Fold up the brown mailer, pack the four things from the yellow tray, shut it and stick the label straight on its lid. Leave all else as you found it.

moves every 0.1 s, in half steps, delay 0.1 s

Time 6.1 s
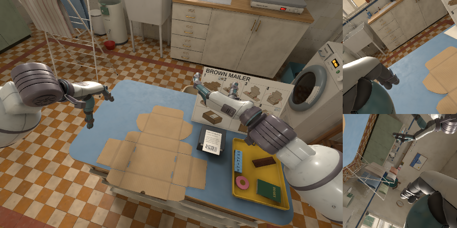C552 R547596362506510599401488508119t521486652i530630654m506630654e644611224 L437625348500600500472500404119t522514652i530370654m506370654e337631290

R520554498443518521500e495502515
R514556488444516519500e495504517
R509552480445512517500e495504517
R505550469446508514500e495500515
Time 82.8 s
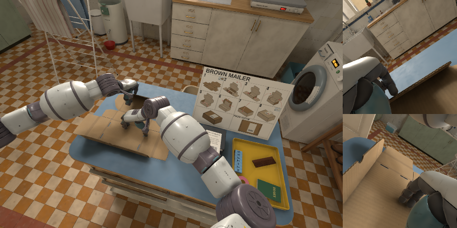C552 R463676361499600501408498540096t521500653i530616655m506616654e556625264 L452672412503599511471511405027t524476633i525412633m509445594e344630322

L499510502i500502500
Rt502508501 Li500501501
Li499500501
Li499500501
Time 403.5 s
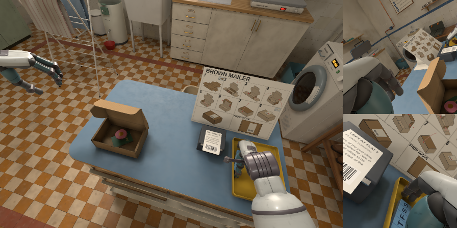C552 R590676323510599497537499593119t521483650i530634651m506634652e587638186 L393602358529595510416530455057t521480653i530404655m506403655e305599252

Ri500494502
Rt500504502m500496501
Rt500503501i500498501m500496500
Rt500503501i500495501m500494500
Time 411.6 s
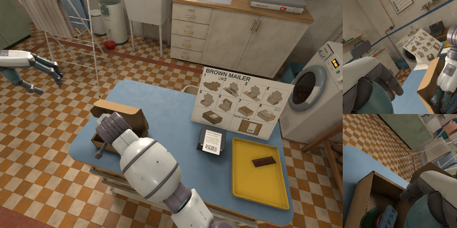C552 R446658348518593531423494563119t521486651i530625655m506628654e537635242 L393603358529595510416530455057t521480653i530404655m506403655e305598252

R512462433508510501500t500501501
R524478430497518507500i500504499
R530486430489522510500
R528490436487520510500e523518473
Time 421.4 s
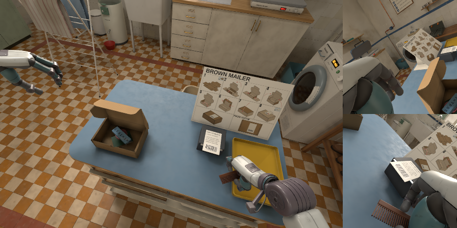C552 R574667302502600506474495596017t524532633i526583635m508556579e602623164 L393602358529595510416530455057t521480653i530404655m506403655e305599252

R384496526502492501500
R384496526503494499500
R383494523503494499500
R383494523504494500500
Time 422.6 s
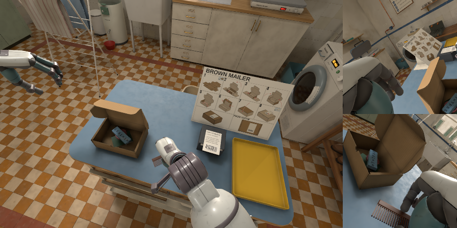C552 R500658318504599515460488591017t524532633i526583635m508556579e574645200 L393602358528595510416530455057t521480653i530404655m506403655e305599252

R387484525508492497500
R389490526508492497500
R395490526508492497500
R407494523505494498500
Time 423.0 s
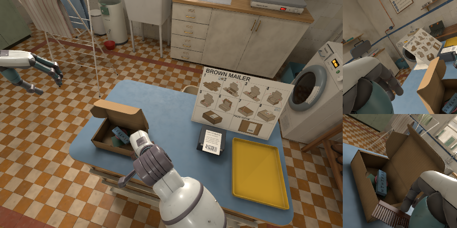C552 R477655323505598520455485588017t524532633i526583635m508556579e560647214 L393603358528595510416530455057t521480653i530404655m506403655e305599252

R425496518505496498500
R457498510
R486500503502498501500
hold
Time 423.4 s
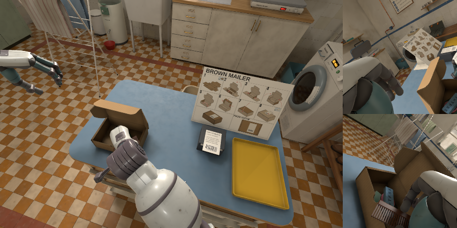C552 R461654327507597523452483586017t524532633i526583635m508556579e549649222 L393603358528595510416530455057t521480653i530404655m506403655e305599252

hold
R482502521504498500500
R463504541508496497500
R453506554509494495500
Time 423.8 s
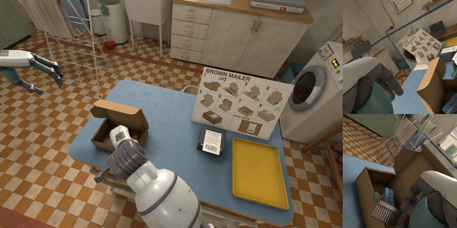C552 R460654329506597524451482585017t524532633i526583635m508556579e549649222 L394602358528595510416530455057t521480653i530404655m506403655e305599252

R455506554511496496500e464488537
R459508554508496497500e465488535
R464514554505496498500e462490532
R476526555497496501500
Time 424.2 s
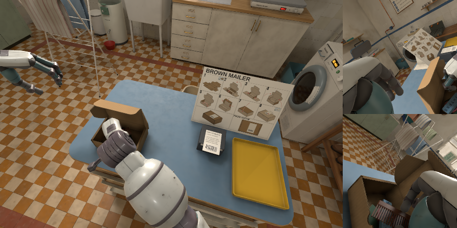C552 R452655339508595529448479583017t524532633i526583635m508556579e541647230 L393603359528595510416530455057t521480653i530404655m506403655e305599252

R487544551488498503500
R498556540478500506500
R501560527473500508500
R503552512477500508500
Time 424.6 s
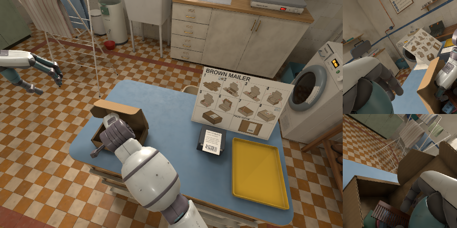C552 R447664350506597522447485583017t524532633i526583635m508556579e534644236 L393603358528595510416530455057t521480653i530404655m506403655e305599252

R503536503487500505500
R502518501495500502500
R500506500
hold
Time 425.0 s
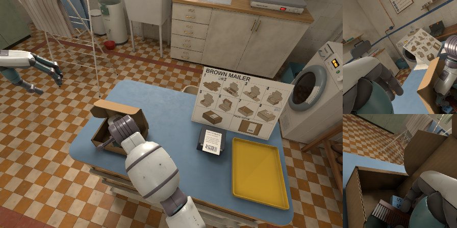C552 R448672351503599510447493584017t524532633i526583635m508556579e531644237 L394602358528595510416530455057t521480653i530404655m506403655e305599252

hold
hold
Ri501494498
R500502500t500502499i501497499
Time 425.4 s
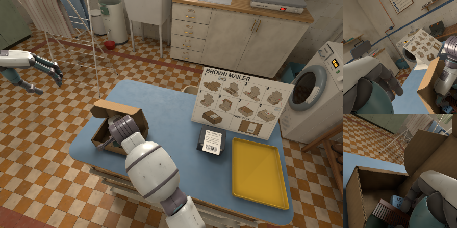C552 R448672351502599510447493584017t524532633i526583635m508556579e531643237 L393603358529595510416530455057t521480653i530404655m506403655e305599252

Rt500499500i500501500
hold
R500502500
Rt500498500i500501500
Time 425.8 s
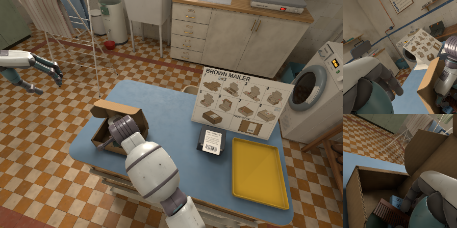C552 R448672351503599510447493584018t524532633i526583635m508556579e531644237 L393603358529595510416530455057t521480653i530404655m506403655e305599252

Rt500497500i499503500
Rt500494500i499507500m500499502
Rt500494500i499508500m500499506
Ri499505500m500498509
Rt500499500i500502500m500499509
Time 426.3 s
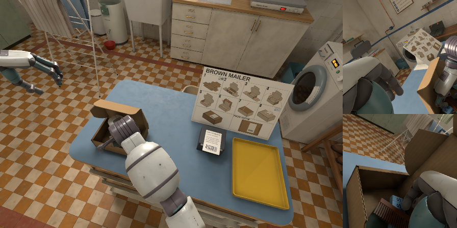C552 R448672351503599510447493584027t524525633i525590635m508555582e531644237 L393602358529595510416530455057t521480653i530404655m506403655e305599252

Rm500500507
hold
Rm500500502
hold
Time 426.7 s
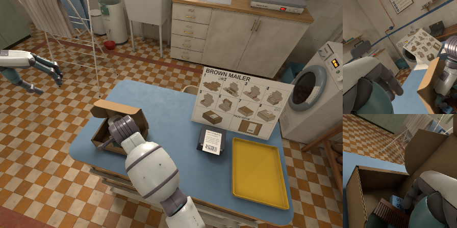C552 R448672351503599510447493584028t524524633i525592635m508554592e531644237 L393602358529595510416530455057t521480653i530404655m506403655e305599252

hold
R500498500
R499482497505500498500
R500462496512500497500
R499442482524500495500
R502430466532500492500
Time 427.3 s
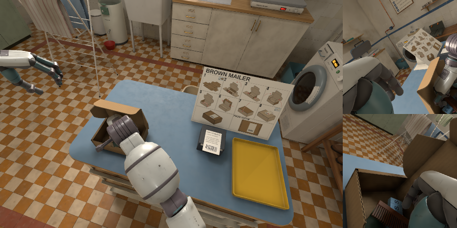C552 R448668351504599514447490584028t524524633i525592635m508554592e532644237 L393603358529595510416530455057t521480653i530404655m506403655e305599252

R513436449527502492500e543512466
R531450439514506497500e548510464
R552468435504510502500e552512460
R566480437496512505500
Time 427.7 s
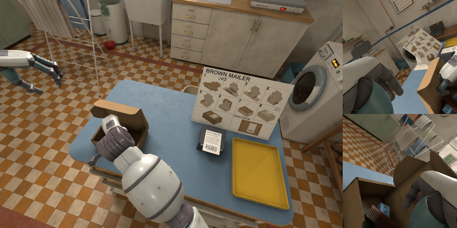C552 R451655342508595531448477582028t524524633i525592635m508554592e540646231 L393602358529595510416530455057t521480653i530404655m506403655e305598252

R570482443493512506500
R566484448491512505500
R545490463
R521496483496504500500
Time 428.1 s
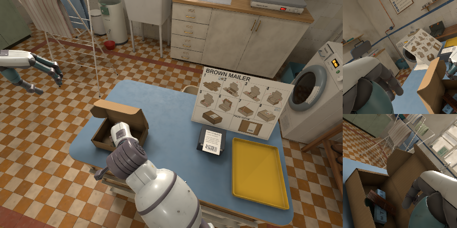C552 R464651330507596528456478587028t524524633i525592635m508554592e550649221 L394602358529595510416530455057t521480653i530404655m506403655e305599252

hold
hold
hold
R500500500t500499502i500502503m500500502
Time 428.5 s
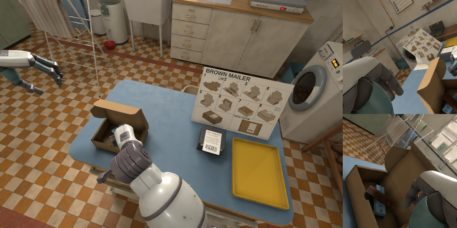C552 R466651328507596526457479588028t524524633i525592635m508554592e552649220 L393603358529595510416530455057t521480653i530404655m506403655e305599252

Rt500492511i500512513m499503519
Rt500479519i502525519m498518544
Rt498468515i503527513m498555555
Rt501473506i505519504m498569538
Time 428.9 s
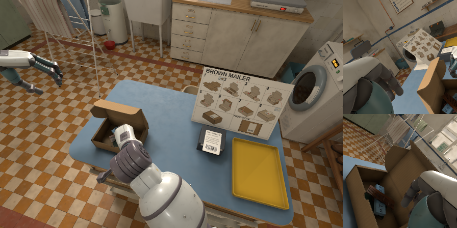C552 R466651328507596526457479588048t524515646i525608650m507557616e552649220 L394602358528595510416530455057t521480653i530404655m506403655e305599252

Rt498485500m500546514
Ri502505499m500523500
Rt498497499i501503499m500511499
Rm500508500
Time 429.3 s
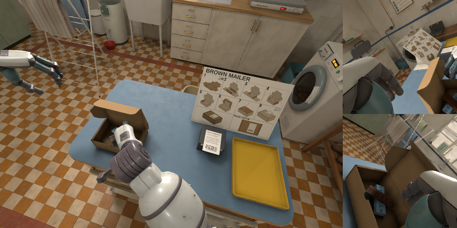C552 R466651328507596526457479588117t522488652i529627654m506623654e552649220 L393602358529595510416530455057t521480653i530404655m506403655e305599252

hold
hold
hold
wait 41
R516492494501498503500t500508502i500494501m500498500 L502514501
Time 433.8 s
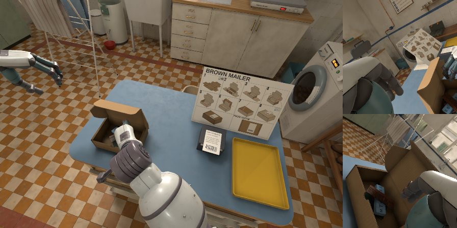C552 R466651328507596526457479588119t522486651i530629653m506631654e552649220 L393603358529595510416530455057t521480653i530404655m506403655e305599252

R533484488499498506500t500512502i500491501m500494500 L504528502
R548480484499496508500t500513501i500489501m500491500 L506538501
R554476482499494508500t500512500i500490500m500490500 L506540501
R559472480499494508500t499511500i500490500m500490500 L506548501
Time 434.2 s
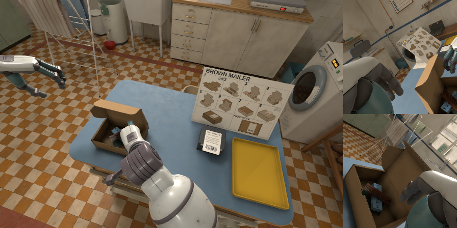C552 R473647325503596526456477587101t522499653i530618655m506623654e557648216 L394608359529595510416530455057t521480653i530404655m506403655e305600251

R564470478498494510500t499510500i500490500m500489500e562478463 L506552501
R565470480497494512500t500511500i500490500m500489500e562474462 L508556501
R568468490497492512500t500511500i500489500m500489500 L509556504
R560466508499492513500t500509500i500495500m500489500 L510556507
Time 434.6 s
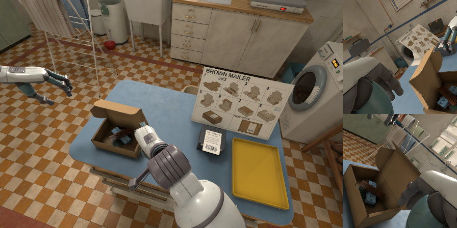C552 R484642321496597526454475585077t521511653i530606655m506611654e569644209 L395618359529595510416530455057t521480653i530404655m506403655e305604250

R552464531499492513500t500502500i500495500m500489500 L512554512
R539466550497492512500t500501500i500496500m500495500 L519548521
R528470562498494510500t500498500i500499500m500501500 L526538531
R517480571499496508500t500506500i500496500m500499500 L531524540
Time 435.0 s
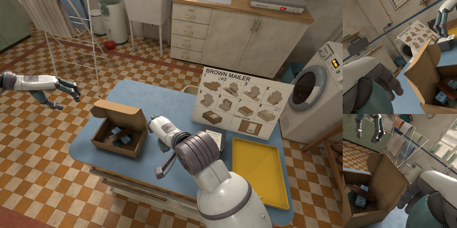C552 R495634327485596524451472582060t521518653i530598655m506598654e576638208 L399629362529595510416530455057t521480653i530404655m506403655e308609251

R510488572499496506500t500501500i500499500 L535514541
R501494572500498504500t500502500i500498500m500499500 L535506539
R494502569t500499500m500498500 L533506534e534504532
R487506564m500499500 L535504526
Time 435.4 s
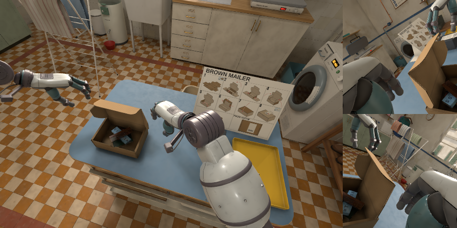C552 R497631341481596522450471582057t521520653i530596655m506598654e572634217 L405632369529595510416530455057t521480653i530404655m506403655e317614258

R480506557 L536502518
R471504542 L534502506
R466502529 L532500496
R464500517 L527500492
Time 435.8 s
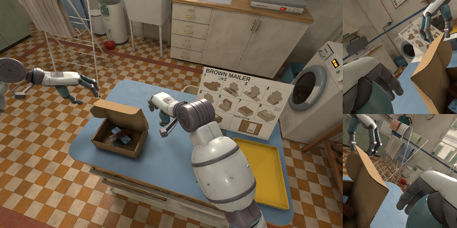C552 R492632353480595522450471582056t521520653i530596655m506597654e565632226 L413633373529595510416530455057t521480653i530404655m506403655e322614263

R467500510 L523500492
R481500505 L515498496
hold
hold
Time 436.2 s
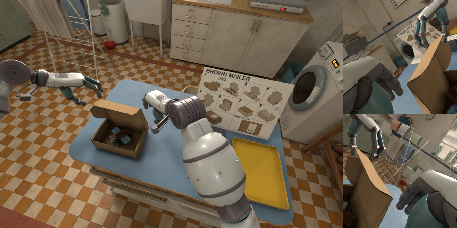C552 R487632355481595523450470582056t521520653i530596655m506597654e560632230 L417633372529595510416530455057t521480653i530404655m506403655e324615263

hold
R478500506t500502500i500498500m500499500 L524500500t501497500i500502500m500502500
R458500512t500505500i500495500m500495500 L546500498t501493500i500505500m500505500
R448500515i500495500 L555502493499500502500m500505500
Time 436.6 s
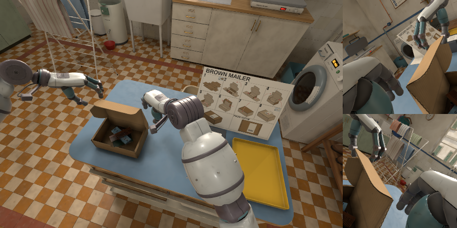C552 R484632356481595523450470582054t521521653i530594655m506596654e560632230 L420632372529595510416530455054t521479653i530405655m506405655e324615264

R455500513t500505500i500496500m500496500 L548500490t500496500i500505500m500505500
R456500507t500502500m499500500 L541498485501500498500t500495499m500502499
R463500499502498501500t501509498i500494499m500497499 L532500481t500501500i500501500m500501500
R469500491503498503500t502517497i500489498m500495499 L520502478502502496500t500499500i500502500m500501500
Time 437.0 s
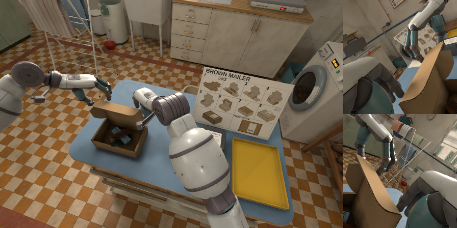C552 R476633358481595523450471582045t521525653i530590655m506592654e553633235 L429633370528595510416530455043t522473653i530410655m506410654e328617266

R476500485505498504500t502517497i500490498m500494499 L513502475502502494500t501492499i500506499m500504500
R482502477508496508500t501497501i500505501m500500501 L504506471502504490500t503485498i499509498m500505499
R487506470513492510500t502492502i500509502 L497510466505508485500t503499500i500498500m500499500
R488516458515486515500t503492501i500509501 L491516459505514478500t504502501e473526458
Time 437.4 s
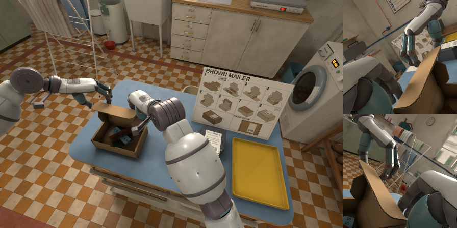C552 R471633355477594526449465579037t519529653i530585654m506588654e552635233 L431633364533594511416535458033t518469652i530417653m506414654e326619263

R488522451516480518500t504497500i500503500 L486522452506520476500t504505501
R491528450515476520500 L483530453504524476500t504502501
R491532455515474520500t503501500i500499500 L484534456504526476500
R494540458514470519500t501503500i501500500 L486540461501530477500
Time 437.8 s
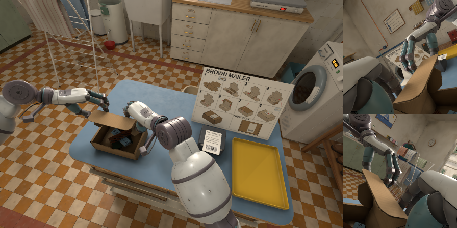C552 R468636347464588532445452568047t521523653i530590654m506589654e556644222 L430636356547588510417548469044t521475653i530411654m506411654e322625254

R493544462510466517500t500507499i500498500m500499500 L487544464500534480500
R495546467507464514500t500511498i500495499m500497499 L489546469498538484500t501498499
R494546473505462513500t500513498i500492499 L492546473498538488500
R495538482502470510500 L495538481499530493500t501497499
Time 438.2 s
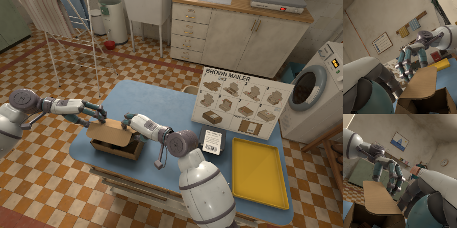C552 R466645338447580528436440548042t522527653i530590654m506587654e558648214 L427645347561579497421560491045t523475653i530410654m506411654e326634251

R496526489500478504500t499507499m500499500 L498524488498520495500t500498500
Rt499503499i500496499 L500512496499512497500t499495500i500502500m500501500
Rt499501500i500497500 L501504498t499493500i500503500
R499502497500498500500t499500500i500498500m500501501 Lm500502500
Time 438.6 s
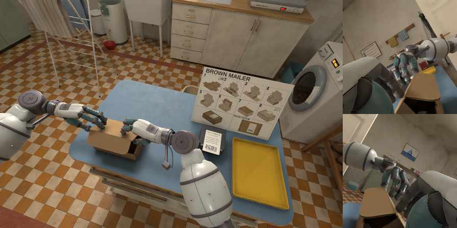C552 R465649336441578522433438539037t522529652i529588654m506586654e555650215 L427650345562577489422563501043t523474653i530411654m506411654e332637253

Ri501499500 Lt499494499i500504500m500502500
Rt499500500i501500500 Lt499494499m500502500
Lm500502500
Lt500496499i500502499m500501500
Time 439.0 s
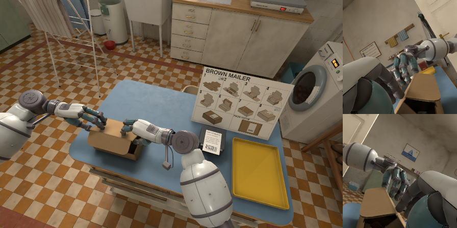C552 R465649335441578521432437539040t522527653i530589655m506587654e555650215 L427649345562577489422563501039t522472653i530413655m506413654e332637253

Rt499501500m500501500 Lt500497499
Lt500498500i500501500m500499500
Rt500501500
Lt500498500
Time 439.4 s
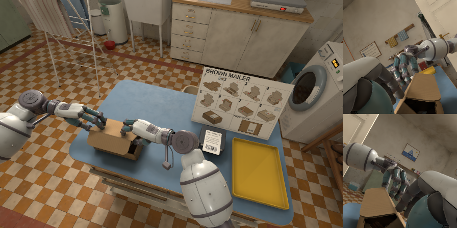C552 R465649335441578521432438539042t521526653i530589655m506587655e555650215 L427649345562577489422563501039t522473653i530413655m506414654e332637254

hold
Lt500498500
R501498498497498488500t500501500 L499498497502502512500t500499500i500500499
R505494493489494469500 L496494494505506533500t500499500i500499500
R508484492485492450500i500499500 L496482494510506552500t500500499m500499500e468428534
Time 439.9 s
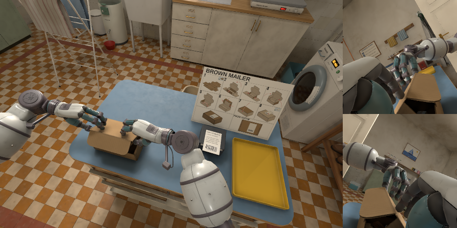C552 R465649335441578521432438539042t521526653i530589655m506588655e556649216 L427650345562578488422562501040t522473654i530413655m506413654e331636254

R503478493479496438500i500499500 L500476496513502565500t500501500e470416544
R497470497476504431500 L496464498512498553500t500502500i500498500m500498500e479428539
R489468500472514425500m500502500 L488456502505498528500t500505500i500495500m500495500
R484468502472526429500i500498500 L483456519503498512500t500507500i500492500m500491500
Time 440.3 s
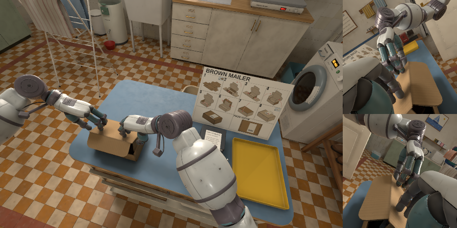C552 R467646333478597506413478544042t521527653i530591655m506588655e562630231 L425646344525597495404525507043t522474653i530411655m506412654e326621262

R487478501482524455500m500501500 L487474525502498505500t500507500i500492500m500491500
Ri500498499 Li500495500
R503500499499502497500 L504500502499500502500m500498500
L507496499
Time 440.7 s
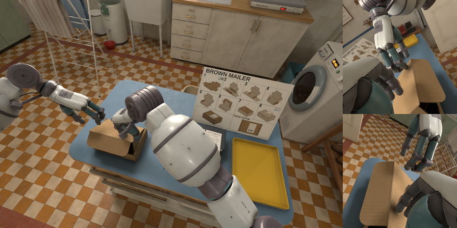C552 R466642333511599493418513556042t521527653i530589655m506589655e557615245 L421641347519598496402520506059t522482653i530402655m506402654e327618265

hold
hold
Ri500501501
hold
